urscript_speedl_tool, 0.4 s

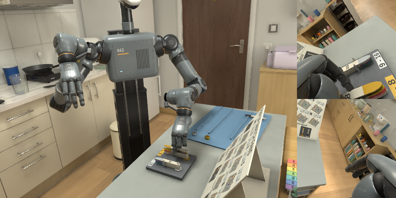R -283 272 807, 0 100 0, 28 0 -96, 96, tips 17 -13 122, 29 106 123, 6 107 125, -18 107 121. L 86 535 841, -2 100 -1, 30 2 95, 4, tips 17 -31 123, 25 -59 125, 6 -44 69, -13 -41 62. Base. Camera 596, -3 34 94, 100 7 0

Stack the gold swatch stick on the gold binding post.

speedl(in_tool([0.000, 0.000, 0.000, 0.00, 0.00, 0.00]), a=5) # right
rq_move(0) # right
set_thumb([0.000, 0.000, 0.000]) # right
set_index([0.000, 0.000, 0.000]) # right
set_middle([0.000, 0.000, 0.000]) # right
set_ring([0.000, 0.000, 0.000]) # right
speedl(in_tool([0.001, 0.001, 0.016, -0.01, 0.00, 0.00]), a=5) # left
rq_move(255) # left
set_thumb([0.000, 0.000, 0.000]) # left
set_index([0.000, 0.000, 0.000]) # left
set_middle([0.000, 0.000, 0.000]) # left
set_ring([0.000, 0.000, 0.000]) # left
set_base([0.000, 0.000, 0.000])
